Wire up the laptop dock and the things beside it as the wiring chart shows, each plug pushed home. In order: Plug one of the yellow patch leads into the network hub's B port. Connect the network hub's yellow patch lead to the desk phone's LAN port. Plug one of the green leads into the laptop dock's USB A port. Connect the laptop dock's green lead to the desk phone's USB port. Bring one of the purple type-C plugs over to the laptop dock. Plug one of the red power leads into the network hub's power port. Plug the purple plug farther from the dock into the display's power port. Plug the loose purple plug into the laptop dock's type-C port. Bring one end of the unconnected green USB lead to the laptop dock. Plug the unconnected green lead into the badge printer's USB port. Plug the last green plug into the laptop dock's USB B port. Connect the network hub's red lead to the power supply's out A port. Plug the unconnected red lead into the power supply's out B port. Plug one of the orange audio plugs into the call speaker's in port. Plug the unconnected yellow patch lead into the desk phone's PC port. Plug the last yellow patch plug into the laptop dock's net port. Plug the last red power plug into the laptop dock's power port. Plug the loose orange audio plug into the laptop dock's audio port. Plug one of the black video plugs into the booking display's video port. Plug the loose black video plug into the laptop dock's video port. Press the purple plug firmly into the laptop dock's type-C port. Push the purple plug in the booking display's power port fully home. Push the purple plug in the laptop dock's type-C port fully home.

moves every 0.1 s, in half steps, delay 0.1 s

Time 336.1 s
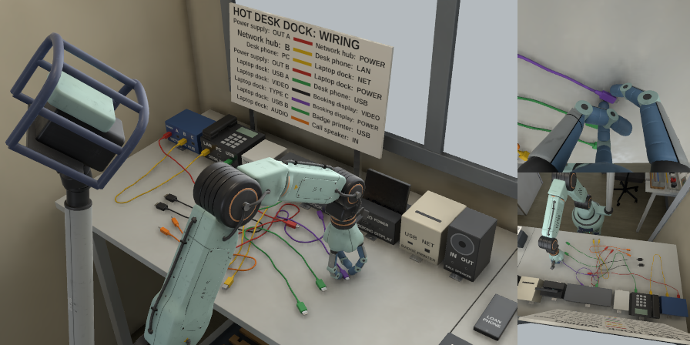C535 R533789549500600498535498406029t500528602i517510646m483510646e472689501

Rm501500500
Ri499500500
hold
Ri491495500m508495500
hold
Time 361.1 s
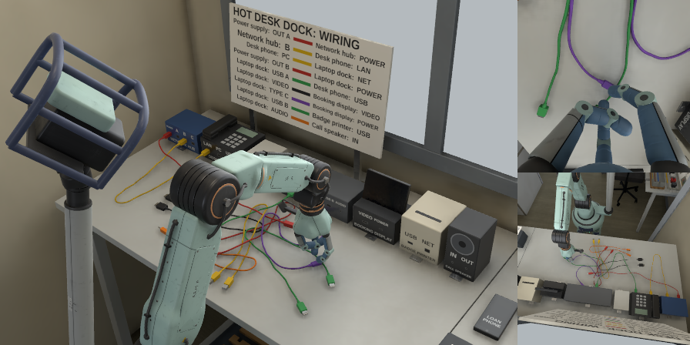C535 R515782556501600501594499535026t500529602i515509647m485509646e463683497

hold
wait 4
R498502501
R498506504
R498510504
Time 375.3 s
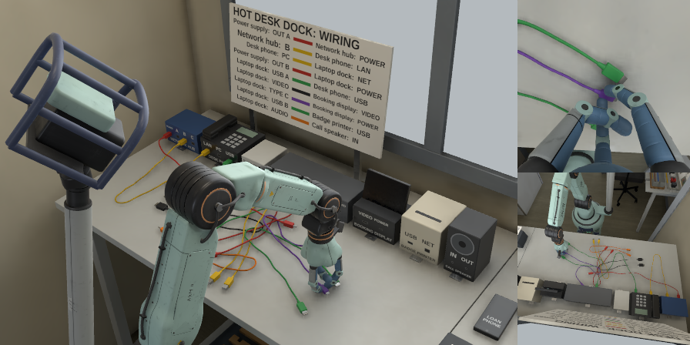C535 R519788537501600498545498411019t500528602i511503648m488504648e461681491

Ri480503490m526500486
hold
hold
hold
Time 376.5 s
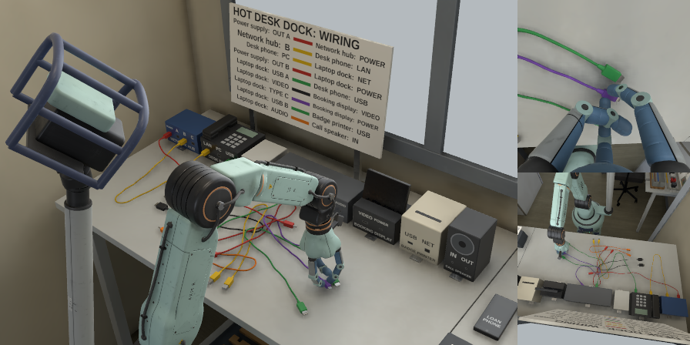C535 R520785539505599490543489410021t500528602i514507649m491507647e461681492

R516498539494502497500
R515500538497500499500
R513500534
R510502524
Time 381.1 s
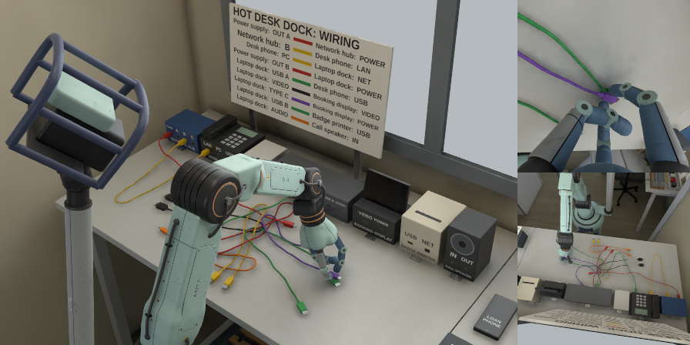C535 R524787546522596484577473443028t500528602i517509647m483509646e463684498

hold
hold
R500500500
Rm500501501
hold
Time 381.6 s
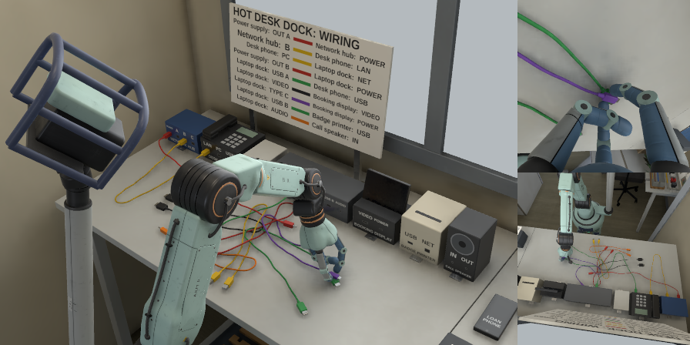C535 R524787546522596484577473443028t500528602i517509647m483509646e463684498

hold
hold
hold
R502498499503500505500
R503496498509500511500m499501500
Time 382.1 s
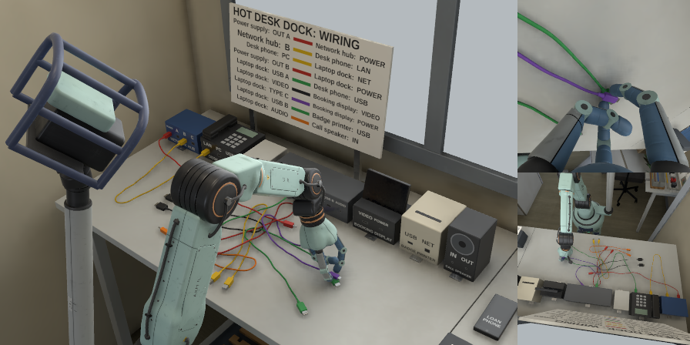C535 R524787546522596484577473443028t500529602i517509647m484510647e463684498

R502494496512500516500m499500499
R502494496514500520500m500500499
R505496497517500520500
R505500497515500517500
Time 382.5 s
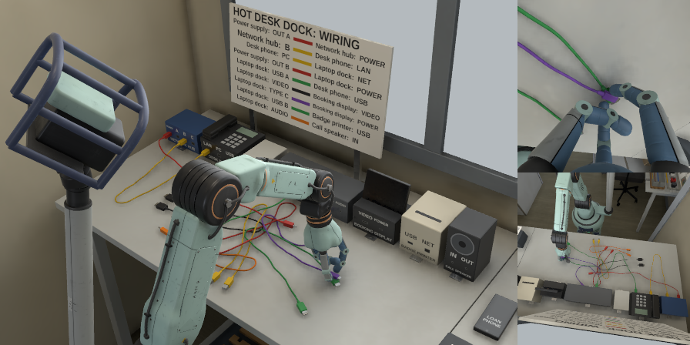C535 R524786546511599492580486441029t500528602i517509647m483510646e464684496

R501500497508500509500
R500500500502500503500
hold
R500502500
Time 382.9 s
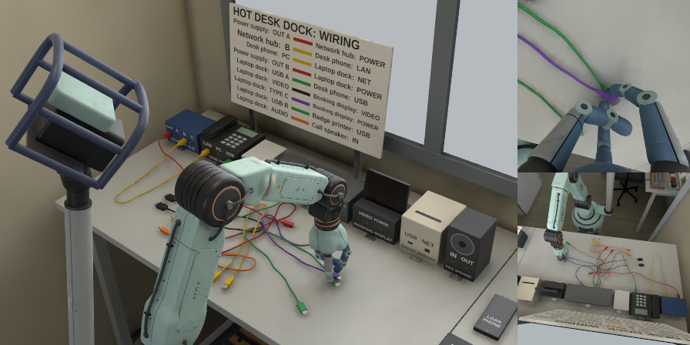C535 R524786546503600499580497441029t500529602i517509647m483510646e465684496

hold
hold
hold
Ri492496500m508495500
hold
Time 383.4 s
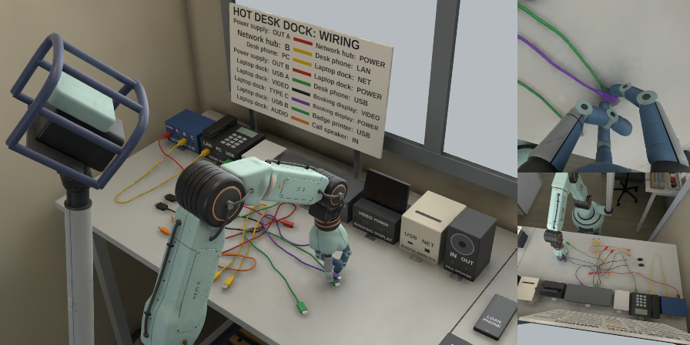C535 R524786546503600499580497441028t500529602i517509647m484510646e465684496

Rm507496500
Ri492496498m507496499
Ri488495497m511495498
R500502500i485495494m514493496
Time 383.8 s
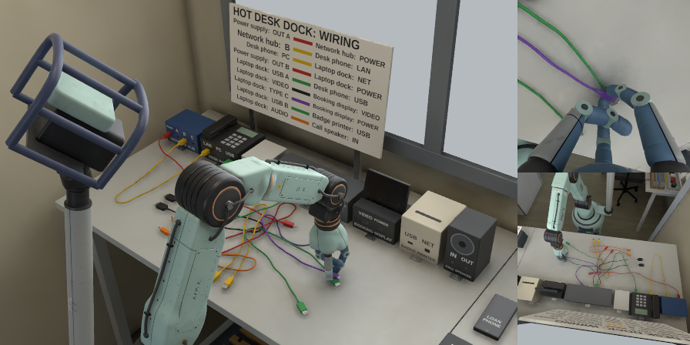C535 R524786546503600499580497441021t500528602i513505648m488506648e465684496

Ri482495492m516493494
Ri479497489m518494491
Ri477500488m519496489
Ri477502488m518500490
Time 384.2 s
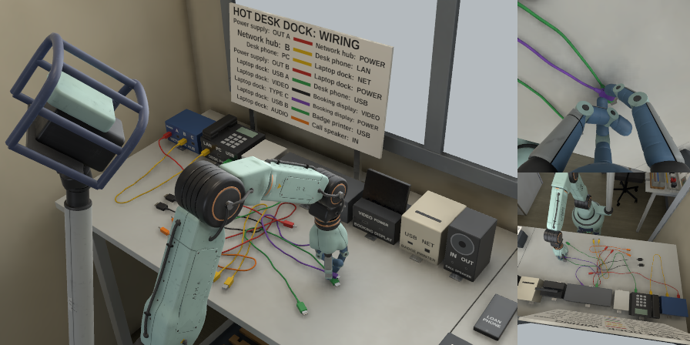C535 R524786546503600498580497441019t500528602i512503648m489503649e465684496

hold
hold
hold
hold
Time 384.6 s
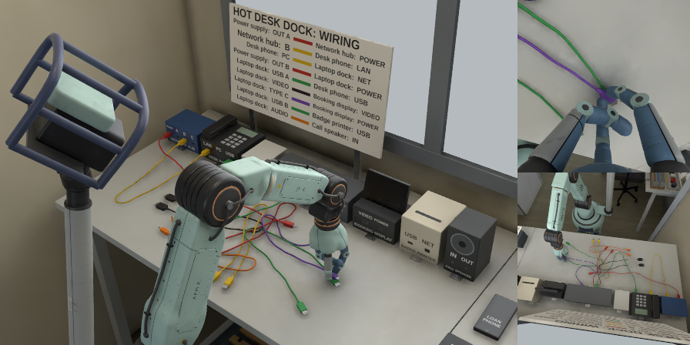C535 R524786546503600499580497441020t500529602i511507648m488504648e465684496

R500500500
R500496500
R502494496501506502500
R507494492502514503500
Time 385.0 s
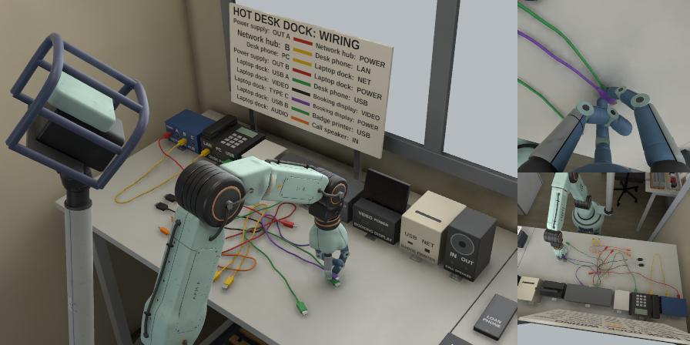C535 R524786546502600499580497440020t500528602i510508648m487504648e465684496

R513496483502522503500
R517496478504526502500
R516498479504524502500
R512500481502520503500
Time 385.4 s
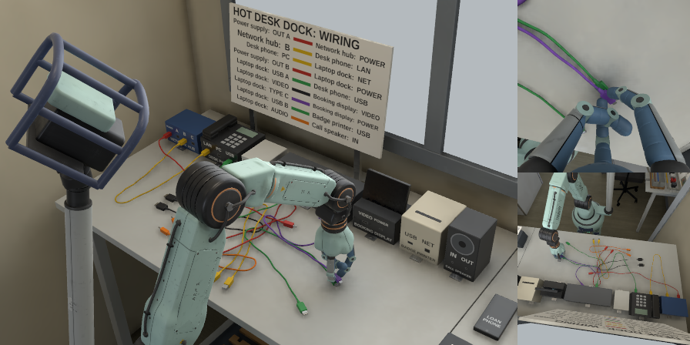C535 R527785542500600501569501428021t500529602i510509648m487504648e465684494

R512500484502518503500
R512500484502518503500
R513500483504522502500
R512500481504524502500
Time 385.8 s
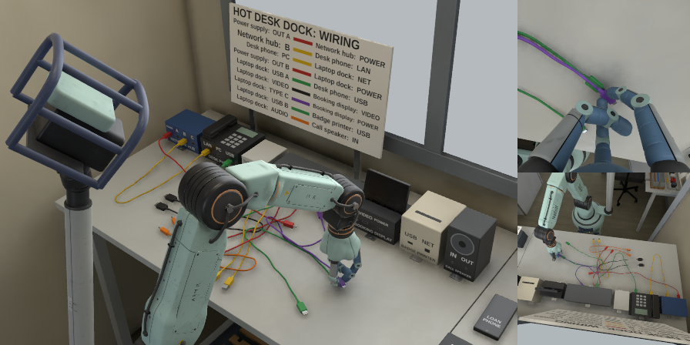C535 R530785539497600503557504418021t500529602i510509648m487504648e466684494

R503502489501516502500
R493506500
R490508503
R493506504
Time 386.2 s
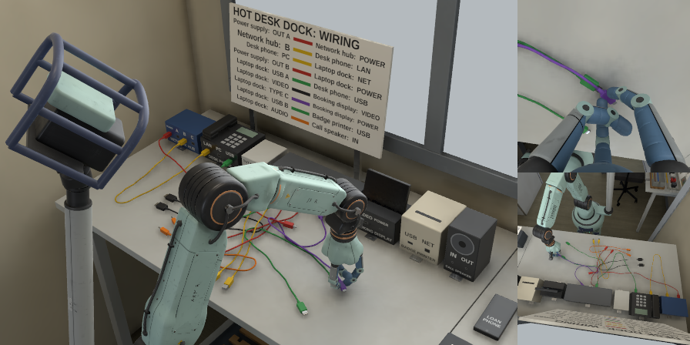C535 R530786537497600504549505413021t500528602i510509648m487504648e467683493

R497504502
R500504500
hold
hold
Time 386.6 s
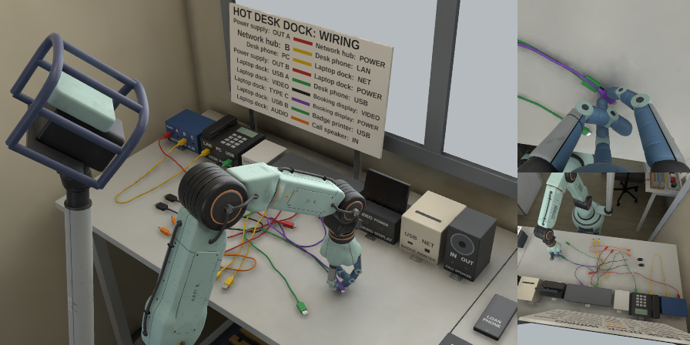C535 R529787537497600504549505413021t500529602i510509648m487504648e467683493

hold
hold
R499500505
R496500509
hold
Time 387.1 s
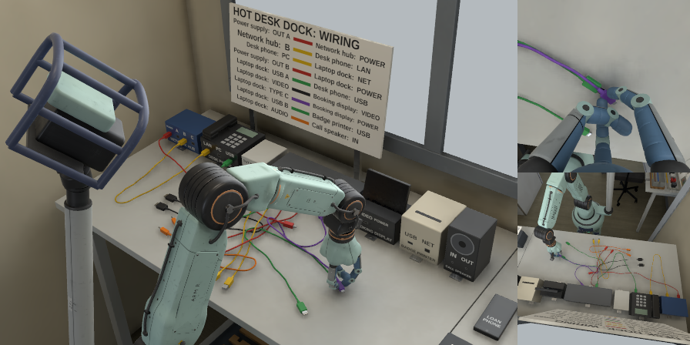C535 R529787538497600504549505413020t500528602i510509648m487504648e467684493

R498500501
hold
hold
Ri504502500m496502500
Ri507504500m493504500
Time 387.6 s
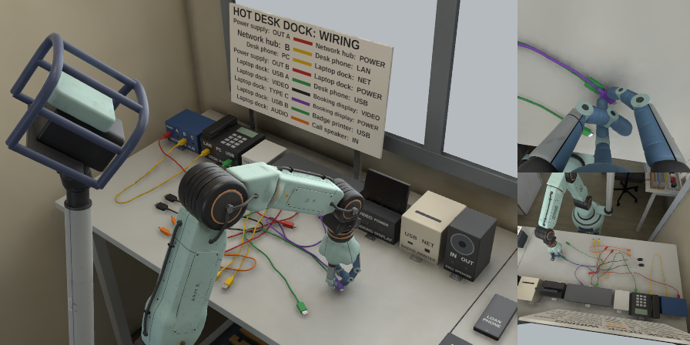C535 R529787538497600504549505413021t500529602i510509648m487504648e467684493

Ri509505500m491505500
Ri506504500m494503500
Ri501499500m500501500
Rm504500499
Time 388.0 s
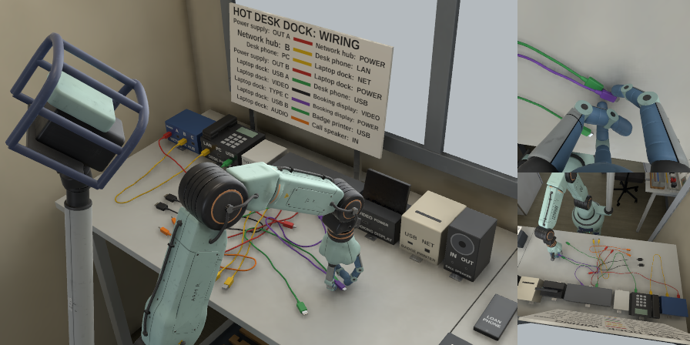C535 R529787538497600504549505413032t500529602i518513648m479509648e467684493

Ri498497499
Ri499498499m503501499
hold
hold
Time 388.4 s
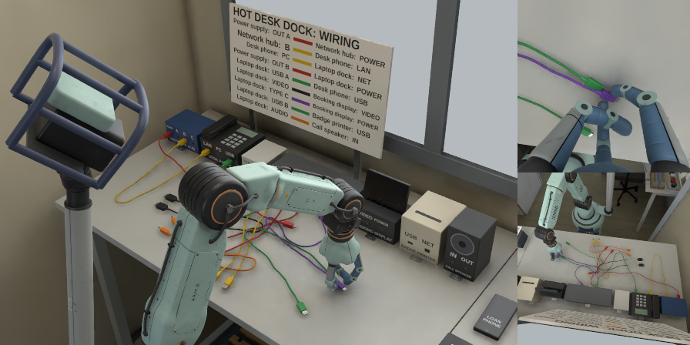C535 R529787538497600504549505413029t500528602i517510647m483509647e467684493

R499500503494496494500
R498502504487492489500
R494504506480488486500
R494504506477486484500
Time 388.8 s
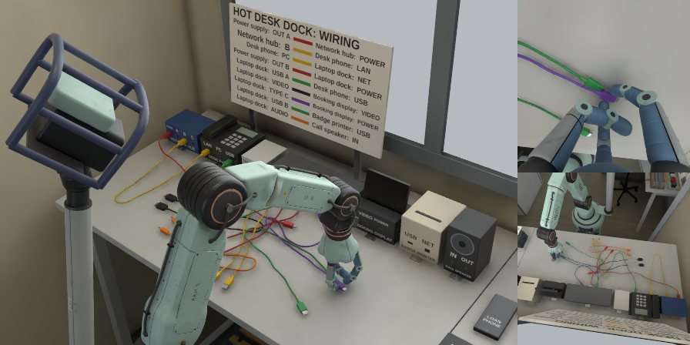C535 R529787539501600499552499415028t500529602i516510647m484510647e466683494

R494504506476486482500
R494504506476488482500
R496504505479488484500
R498506504483490487500
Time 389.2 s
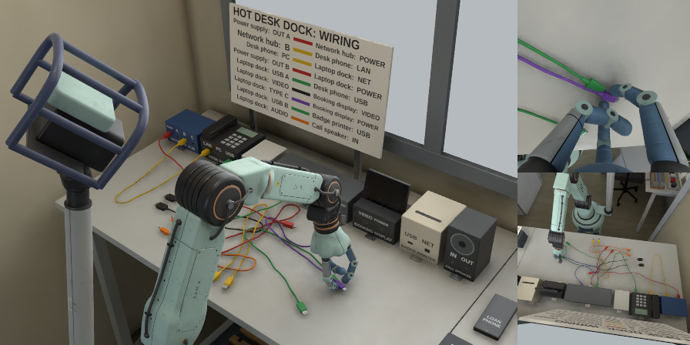C535 R528788539515597482559477423028t500528602i516510647m484510647e465684497

hold
R498502501496498498500
R500502500
hold
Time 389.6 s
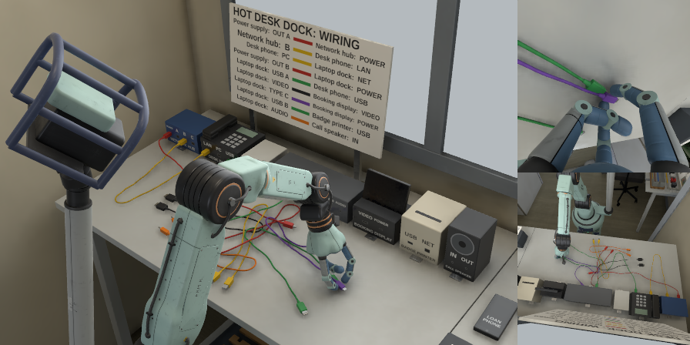C535 R527788539521594475561467428028t500529602i516510647m484510647e465685499

hold
hold
R500500500500504500500
R500500500500506500500
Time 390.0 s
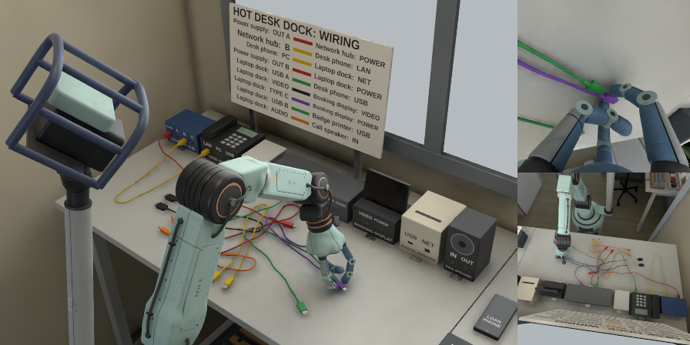C535 R528789539521594475561467428028t500528602i516510647m484510647e465685499

hold
hold
hold
Ri492495500m508495500
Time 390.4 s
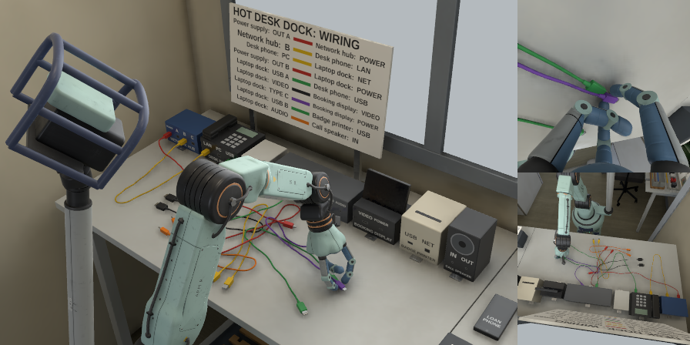C535 R528789539521594474559467426028t500528602i516510647m484510647e465685499

hold
hold
Ri492496498m508496498
R500502500i488495496m511495496
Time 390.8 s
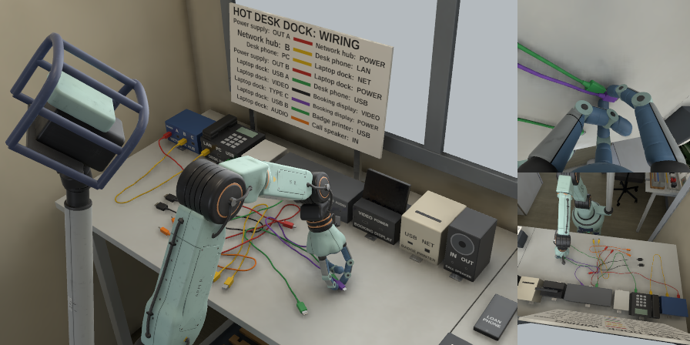C535 R528788539521594474559467426022t500529602i513507648m487507648e465685499

Ri485493493m514494493
Ri482493491m517494491
Ri480494489m520495489
Ri479496488m523497487
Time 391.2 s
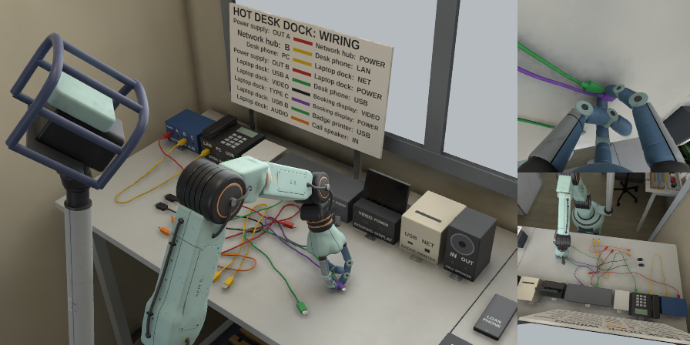C535 R528788539521594474559467426019t500528602i511504648m488504648e465685499

hold
hold
hold
hold
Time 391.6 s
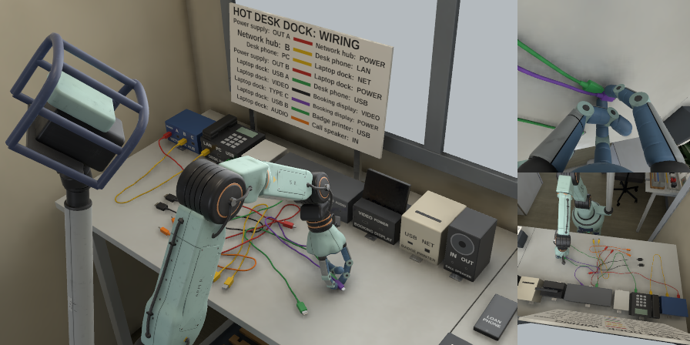C535 R528789539521594474559467426019t500528602i511504647m488503647e465685499

R501498502
R501494502
R500490500
R499488498
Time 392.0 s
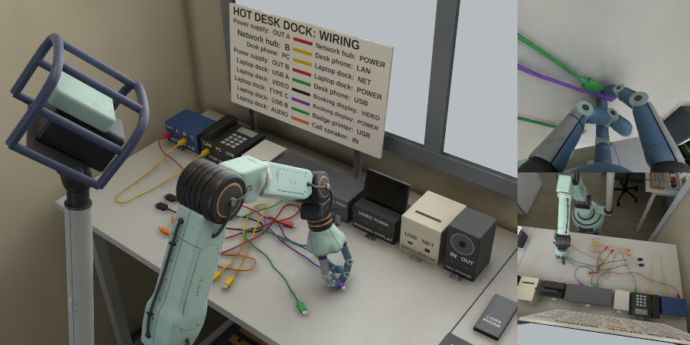C535 R528788539521594474559467426019t500529602i512503647m489503647e465685499

R500486500
R500486500
hold
hold
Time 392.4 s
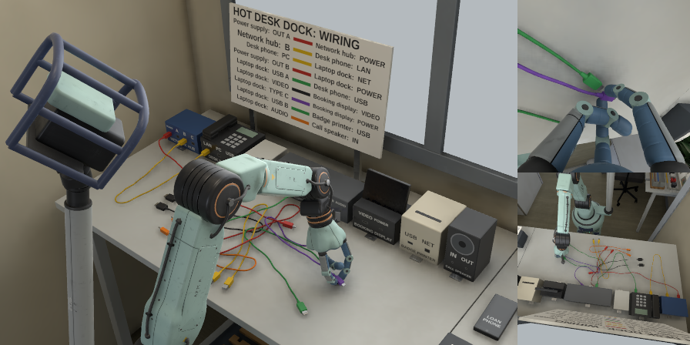C535 R528785539521594474559467426019t500528602i512503647m489503647e464685498

hold
hold
R507494496
R517488493
R528482488
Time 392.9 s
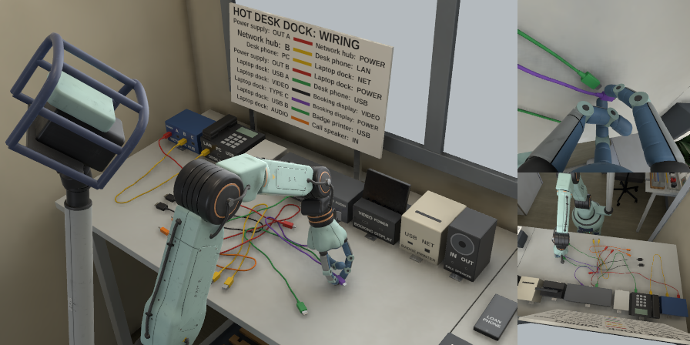C535 R529784539521594474559467426019t500529602i512503647m489503647e464684498

R540476486
R548474486500498500500
R550476487500494500500
R546478492499478498500
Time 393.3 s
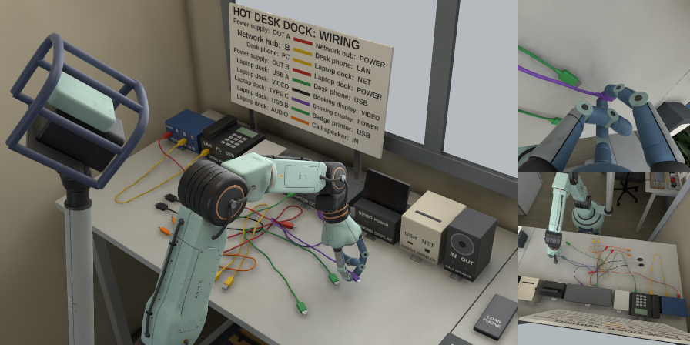C535 R538779536521595475560468427019t500529602i512503647m489503647e466685498

R543482498497464499500
R538484501497456499500
R534488506499452498500
R529490506499450498500
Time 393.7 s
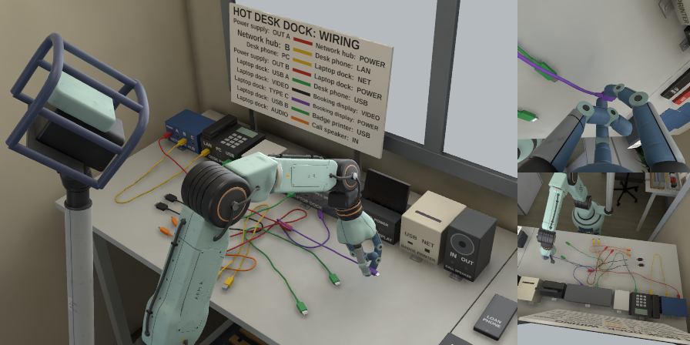C535 R547775536527594480578467447019t500528602i512503647m489503647e468685497

R526490508499450498500
R525492511499450498500
R524492514499450498500
R522494517499448498500
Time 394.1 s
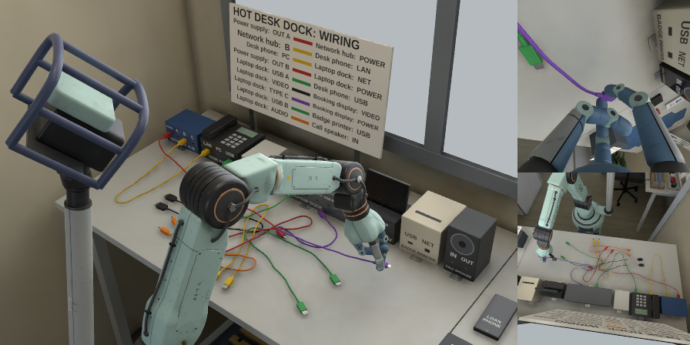C535 R553773538533594491592466480019t500529602i512503647m489503647e467684495

R520494518499448498500
R517494520499450498500
R513496522499450498500
R512498525501448497500
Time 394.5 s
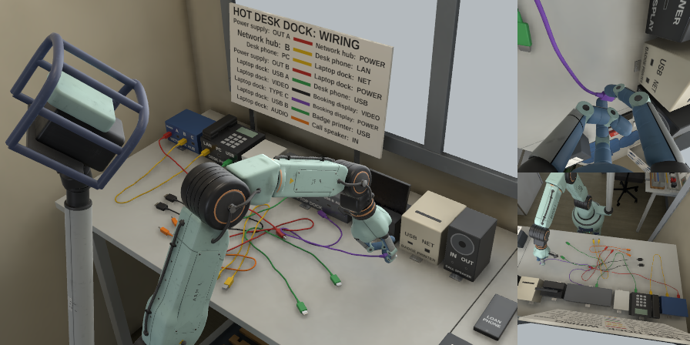C535 R557772543535594504592465516019t500528602i512503647m489503647e468684494

R512498525501448497500
R509498527499450498500
R506500534499450498500
R502504536501452497500
